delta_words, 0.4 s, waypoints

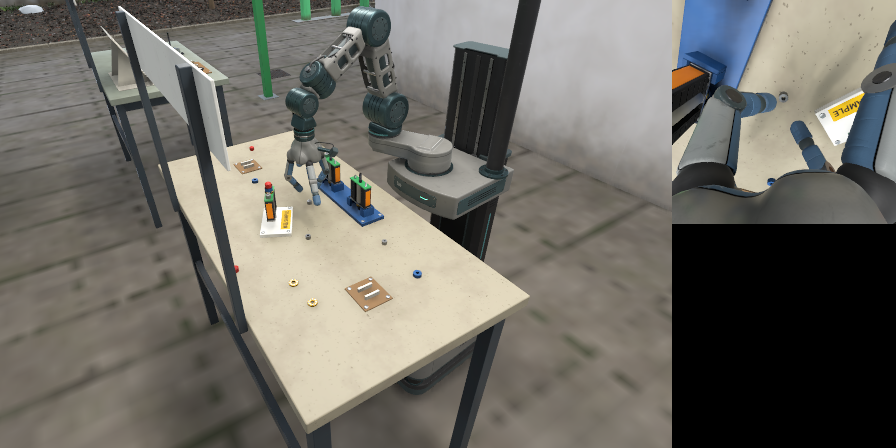R -103 665 1143, 0 100 0, -96 0 -27, 32, tips 0 -25 158, 124 0 138, 0 25 157, -124 0 138. Base. Camera 732, -1 58 81, 100 2 0

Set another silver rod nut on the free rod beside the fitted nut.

R down 49 open 1t500500500i500500500m500500500r500500500
